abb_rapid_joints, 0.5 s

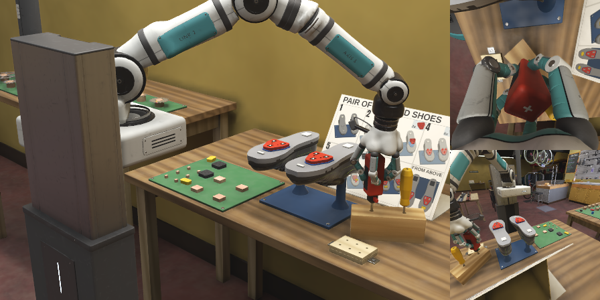R joints 42 55 74 8 55 13, 553 -405 158, 2 12 -99, 50 -86 -10, 39, tips 0 -28 144, 27 -17 145, 25 16 143, 9 22 137, -19 7 140. Torso joints 763. Base. Camera -800 -1197 809, 66 66 -35, 70 -71 -2
MoveAbsJ [41.9,55.2,73.6,7.6,55.1,13.5], vmax, fine, tool0;
g_MoveTo 38.9;
Set_thumb [0.0,-28.3,143.7];
Set_index [27.2,-16.8,145.2];
Set_middle [25.2,15.5,143.2];
Set_ring [9.3,22.4,136.8];
Set_little [-18.9,6.7,139.6];
Set_torso [763.4];
Set_base [0.0,0.0,0.0];

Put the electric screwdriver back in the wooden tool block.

MoveAbsJ [41.9,55.4,73.7,7.6,54.5,13.3], vmax, fine, tool0;
g_MoveTo 39.5;
Set_thumb [0.0,-29.4,143.7];
Set_index [26.7,-16.8,145.4];
Set_middle [25.0,15.2,143.5];
Set_ring [9.0,22.6,137.3];
Set_little [-19.9,6.7,139.6];
